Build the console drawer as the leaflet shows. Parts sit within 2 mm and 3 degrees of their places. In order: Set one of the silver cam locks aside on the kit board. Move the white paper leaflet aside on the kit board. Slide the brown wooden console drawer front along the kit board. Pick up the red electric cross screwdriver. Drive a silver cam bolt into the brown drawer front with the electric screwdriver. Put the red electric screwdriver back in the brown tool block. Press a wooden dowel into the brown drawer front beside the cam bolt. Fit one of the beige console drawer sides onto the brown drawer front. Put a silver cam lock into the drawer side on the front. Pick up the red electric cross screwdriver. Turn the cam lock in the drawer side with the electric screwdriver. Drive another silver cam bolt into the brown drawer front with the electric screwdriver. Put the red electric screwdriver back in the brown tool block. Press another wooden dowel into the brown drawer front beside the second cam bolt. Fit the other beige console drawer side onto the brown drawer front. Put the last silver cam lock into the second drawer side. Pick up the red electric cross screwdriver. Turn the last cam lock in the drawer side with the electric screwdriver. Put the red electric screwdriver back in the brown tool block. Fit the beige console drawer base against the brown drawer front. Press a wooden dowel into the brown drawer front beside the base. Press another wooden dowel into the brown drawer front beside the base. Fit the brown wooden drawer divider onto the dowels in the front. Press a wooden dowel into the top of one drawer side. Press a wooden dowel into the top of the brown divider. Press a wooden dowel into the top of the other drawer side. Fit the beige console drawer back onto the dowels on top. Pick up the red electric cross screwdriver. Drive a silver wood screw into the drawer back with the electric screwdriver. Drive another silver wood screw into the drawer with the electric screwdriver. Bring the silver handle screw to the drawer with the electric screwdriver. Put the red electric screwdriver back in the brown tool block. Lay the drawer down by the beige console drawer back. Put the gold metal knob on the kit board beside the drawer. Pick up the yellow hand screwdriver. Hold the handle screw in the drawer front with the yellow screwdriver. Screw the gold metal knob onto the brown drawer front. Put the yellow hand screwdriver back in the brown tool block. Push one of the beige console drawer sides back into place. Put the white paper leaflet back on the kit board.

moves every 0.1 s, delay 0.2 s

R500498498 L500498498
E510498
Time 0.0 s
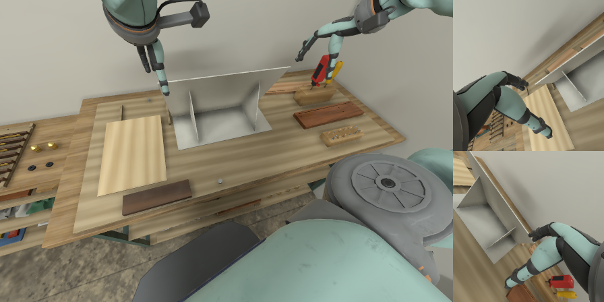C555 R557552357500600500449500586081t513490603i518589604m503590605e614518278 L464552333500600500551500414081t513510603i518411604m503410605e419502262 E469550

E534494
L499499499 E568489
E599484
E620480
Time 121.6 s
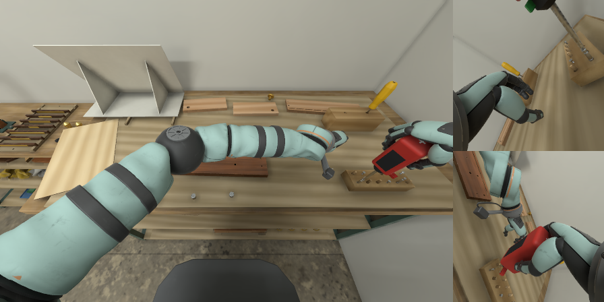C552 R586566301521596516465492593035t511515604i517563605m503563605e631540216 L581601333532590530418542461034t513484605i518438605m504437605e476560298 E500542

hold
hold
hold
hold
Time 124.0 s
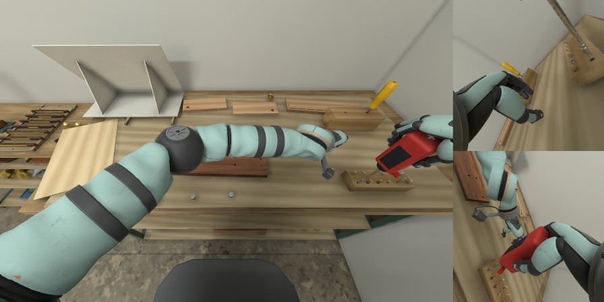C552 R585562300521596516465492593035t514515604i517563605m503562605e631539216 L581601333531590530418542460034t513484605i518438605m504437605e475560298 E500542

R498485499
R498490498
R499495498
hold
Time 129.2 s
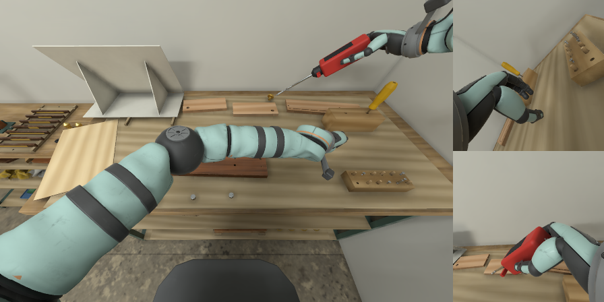C552 R571544369423561517522501597035t511515604i516563605m502563605e616552277 L581601333531590530418542460034t513484605i518438605m504437605e475560298 E500542

R450477506499490496500
R450477504499490496500
R451476500500490495500
R452476495501491494500
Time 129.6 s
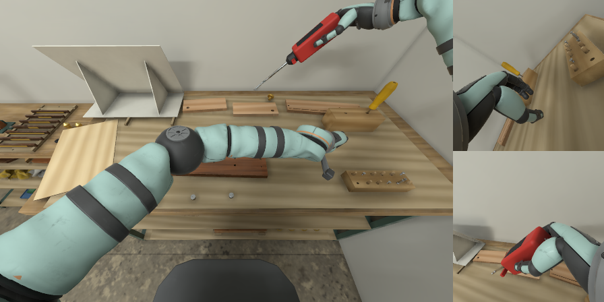C552 R552537372424565505509502600035t511515604i516563605m502563605e607548288 L581601333531590530418542460034t513484605i518438605m504437605e475560297 E500542

R454477491501492493500
R457478487502493492500
R460479483502493491500
R462479479503494491500
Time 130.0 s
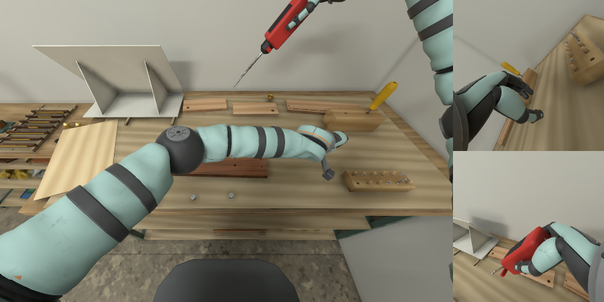C552 R529527370432573494493502600035t511515604i516563605m502563605e591537298 L581601332531590530418542460034t513484605i518438605m504437605e476560297 E500542

R463480477504494490500
R464481476504495489500
R465480475503495490500
R464480474503494490500
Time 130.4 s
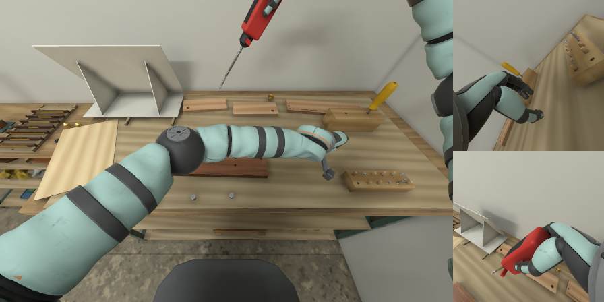C552 R515520363443582492485499599035t511515604i516563605m502563605e584530300 L581601332531590530418542460034t513484605i518438605m504437605e476560297 E500542

R464481474504494489500
R464481474504495489500
R467482476503495490500
R479488484502497494500
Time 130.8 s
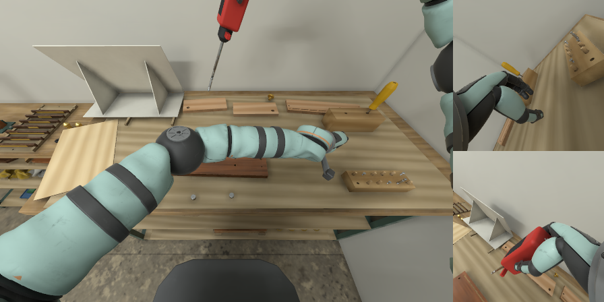C552 R499512351460591493476497597035t511515604i516563605m502563605e570517300 L581601333532590530418542460034t513484605i518438605m504437605e476560297 E500542

hold
hold
hold
hold
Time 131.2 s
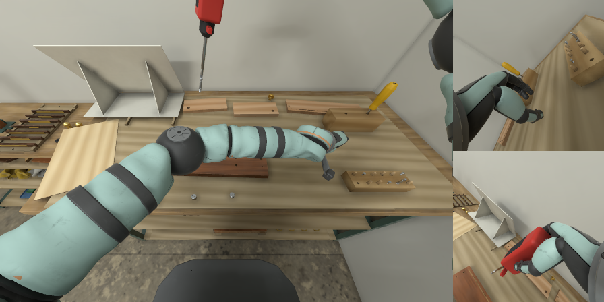C552 R492509346467594494472497596035t511515604i516563605m502563605e566513299 L581601333532590530418542461034t513484605i518438605m504437605e477560298 E500542

hold
R498497497
R498497497
hold
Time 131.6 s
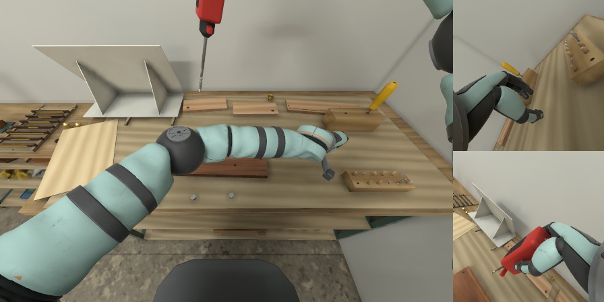C552 R492509346467594494472497596035t511515604i516563605m502563605e566513299 L581601333531590530418542460034t513484605i518438605m504437605e476560297 E500542

hold
R484491488501498495500
R469484477503495490500
R461481473504494488500
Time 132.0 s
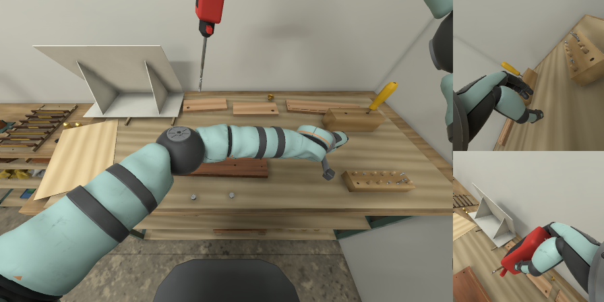C552 R491509346468594494472497596035t511515604i516563605m502563605e565513299 L581601333531590530418542460034t513484605i518438605m504437605e476560297 E500542

R461481473504495489500
R465482474504495490500
R468483476504495490500
R474486480503496492500
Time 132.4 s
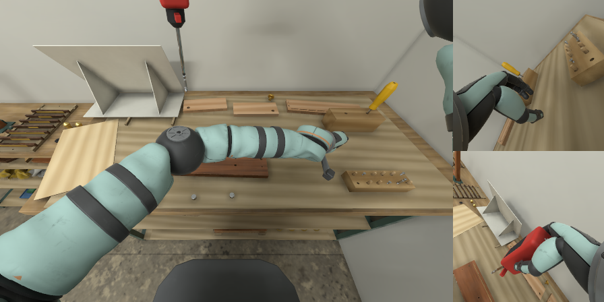C552 R476502335485599497463497593035t512515604i516563605m502563605e550503294 L581601333532590530418542460034t513484605i518438605m504437605e476560298 E500542

R481489485502497494500
R490493491
hold
hold
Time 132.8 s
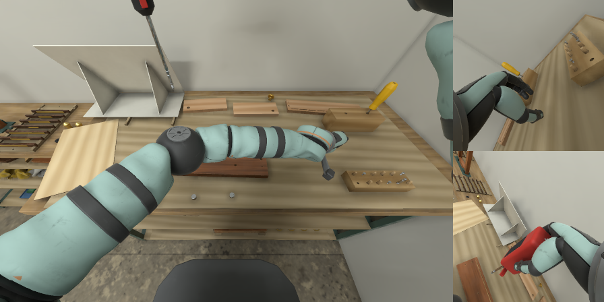C552 R466497328496600500458499591035t512515604i516563605m502563605e534497286 L581601333532590530418542460034t513484605i518438605m504437605e476560298 E500542

hold
hold
hold
R500498498
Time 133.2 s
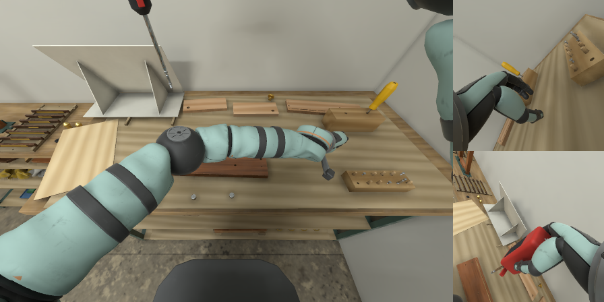C552 R466497328496600500458499591035t512515604i516563605m502563605e533497285 L581601333532590530418542460034t513484605i518438605m504437605e476560297 E500542

R501498498
hold
hold
hold
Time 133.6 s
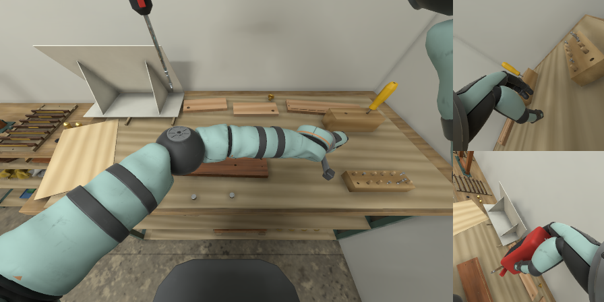C552 R466497328496600500458499591035t512515604i516563605m502563605e534497285 L581601333532590530418542460034t513484605i518438605m504437605e476560298 E500542

hold
B500505500
B500517500
B500531500
B500541501
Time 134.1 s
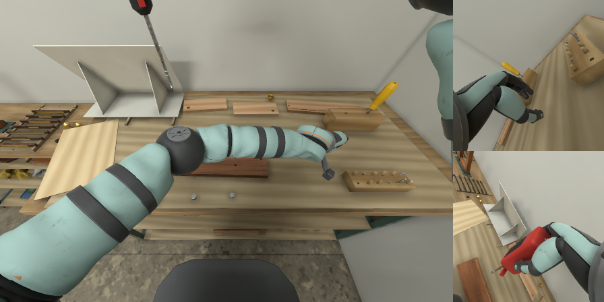C552 R466497328496600500458498591035t512515604i516563605m502563605e531497285 L581602333531590530418542460034t513484605i518438605m504437605e473560298 E500542

B500541501
B500532500
B500517500
R516496499
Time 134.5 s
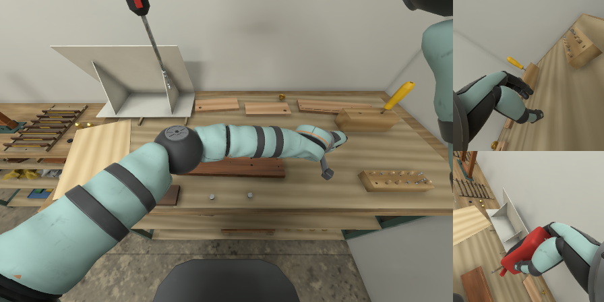C552 R466497328497600500458499591035t512515604i516563605m502563605e534497285 L581601333532590530419543460034t513484605i518438605m504437605e477560298 E500542

hold
hold
hold
hold
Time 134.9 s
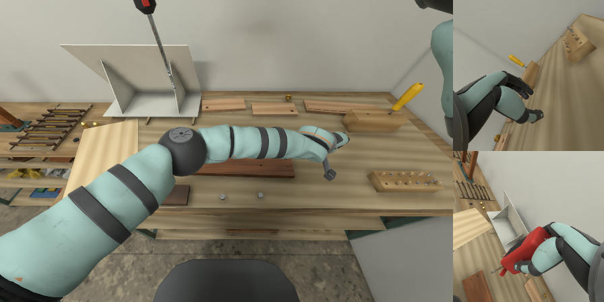C552 R468497328496600500458498591035t512515604i516563605m502563605e535497286 L582602332531590530418542461034t513484605i518438605m504437605e477560297 E500542

hold
hold
hold
hold
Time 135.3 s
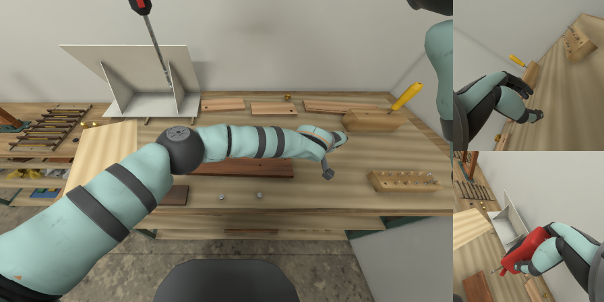C552 R466497328496600500458499591035t512515604i516563605m502563605e535497285 L581601333532590530418542460034t513484605i518438605m504437605e477560298 E500542

R512503502
R521508506
R532512511
R539514513 L498498500
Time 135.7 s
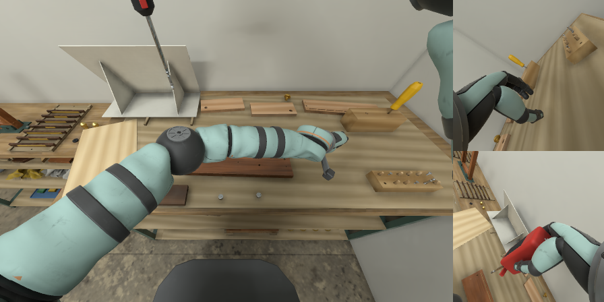C552 R468498329496600500458498591035t512515604i516563605m502563605e536498287 L581601333532590530418542461034t513484605i518438605m504437605e476560298 E500542

R543516514 L486497501499501501500e487492509
R542516514 L472495503498501502500e474487515
R541516513 L458492505497501504500
R540516513 L449491507496502504500
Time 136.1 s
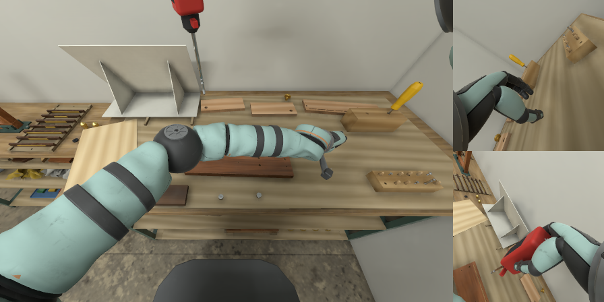C552 R484505335496600500458498591035t512515604i516563605m502563605e554503294 L578601333531590530418541461034t513484605i518438605m504437605e473559299 E500542

R540516514 L446491508496502505500
R541516514 L446491508495502505500
R542516514 L447492507495502505500e456474506
R542515514 L446492507496502505500
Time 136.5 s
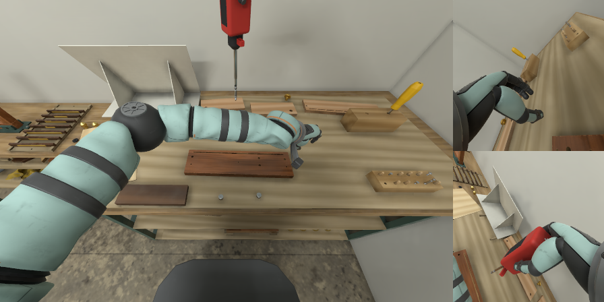C552 R503513342496600500458498591035t512515604i516563605m502563605e572512297 L559598336527593525415535461034t513484605i518438605m504437605e455552306 E500542

R539514513 L445492508495502505500
R534513511 L445493508495502505500
R525509508 L446497507496502505500
R517505505 L446499507496502505500
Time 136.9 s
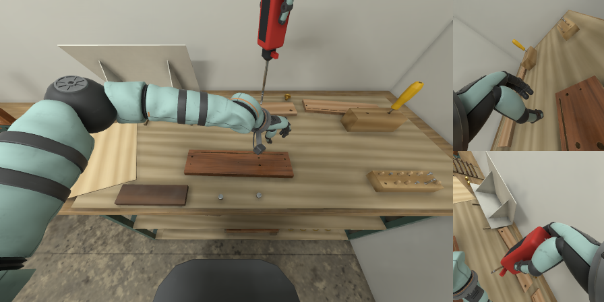C552 R522521348496600500458498591035t512515604i516563605m502563605e585520296 L535595340521596518412527461034t513484605i518438605m504437605e435541307 E500542

R508501502 L446502508495502505500
L446505508495502505500
L446508507496502505500
L447510507496502505500
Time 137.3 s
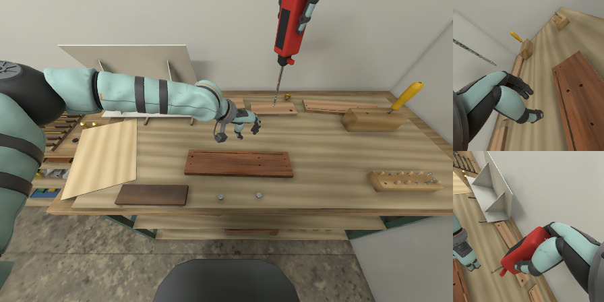C552 R530525351496600500458498591035t512515604i516563605m502563605e591524295 L512595344515598512409518463034t513484605i518438605m504437605e418536304 E500542

Rt505545478i501471489m501481493 L448511507496502505500
R500498498 L449512507496502505500
L449512508496502505500e480510489
Re498503503 L450512508496502505500
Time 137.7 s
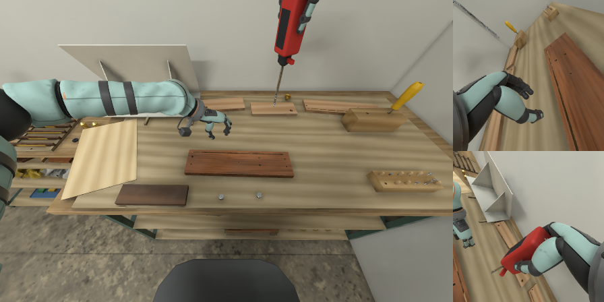C552 R530525351496600500458498591035t512515604i515563605m502562605e591524295 L486601348507600504407509465034t513484605i518438605m504437605e401543297 E500542

L452511507496502505500
L455511506496502504500
L465508505497501503500
L478505502498501503500
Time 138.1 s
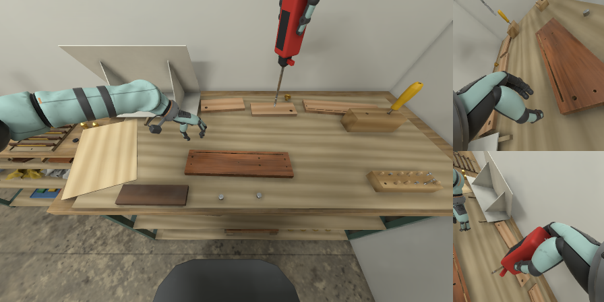C552 R530525352496600500458499591035t512515604i515563605m501562605e591525295 L467606351502600499405501467034t513484605i518438605m504437605e395546294 E500542

L489501500
hold
hold
hold
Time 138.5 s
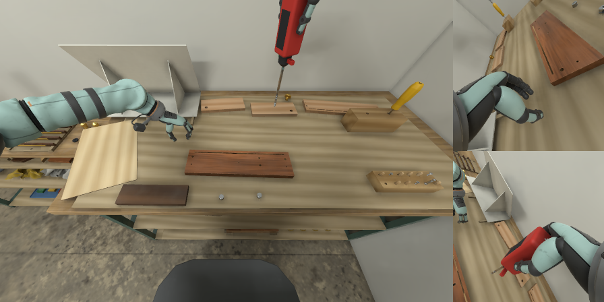C552 R530525351496600500458499591035t512515604i515563605m501562605e591525295 L456609353498600495405497469034t513484605i518438605m504437605e392548291 E500542

Rt504545478m502482493
hold
L501498499
L502498499
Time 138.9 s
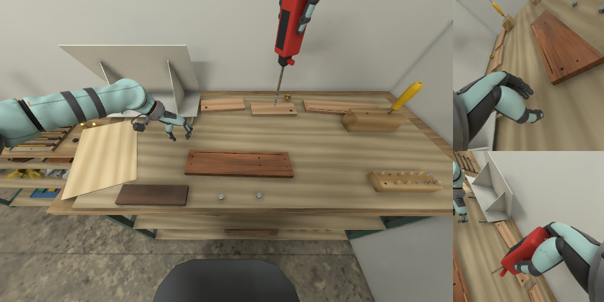C552 R530525351496600500458499591035t512515604i515563605m501562605e591525295 L455609353498600495405497469034t513484605i518438605m504437605e392548291 E500542

hold
hold
hold
R488503494
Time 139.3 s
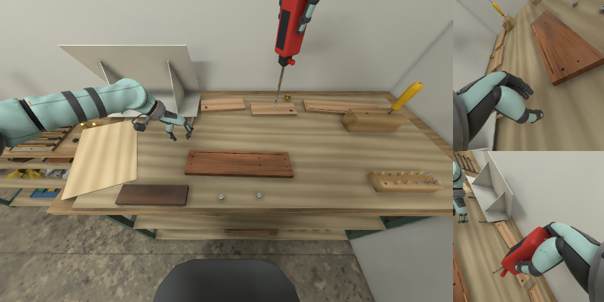C552 R530525351496600500458499591035t511515604i515563605m501563605e591525295 L456609353498600495405497469034t513484605i518438605m504437605e393548292 E500542

R475510489500501500500
R464515485500502500500
R458518482
R456520481500502500500
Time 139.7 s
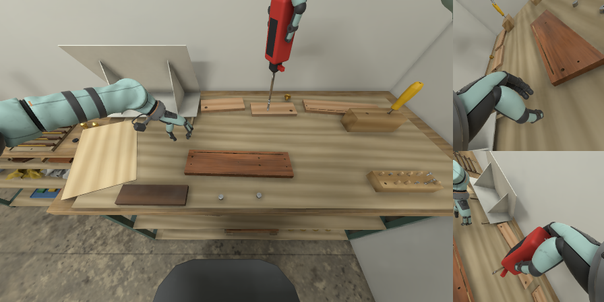C552 R523529349496600500459499591035t511515604i515563605m501563605e589525296 L456609353498600495405497469034t513484605i518438605m504437605e392548292 E500542

R456520482e475506512
R455519482500501501500
R455520482500502501500
R456520481
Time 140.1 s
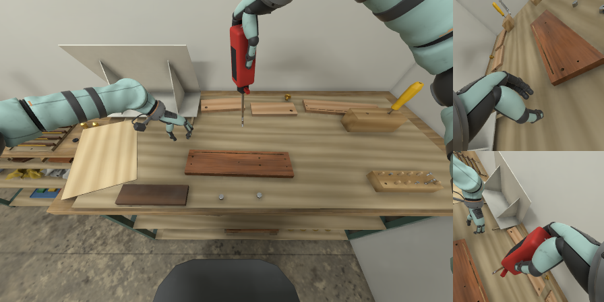C552 R501540340496600500461499592035t511515604i515563605m501563605e578526301 L456609353498600495405497469034t513484605i518438605m504437605e393548292 E500542

R456520481500502500500
R456519481
R457519482500501501500e464507505
R463519484500501501500e466510504
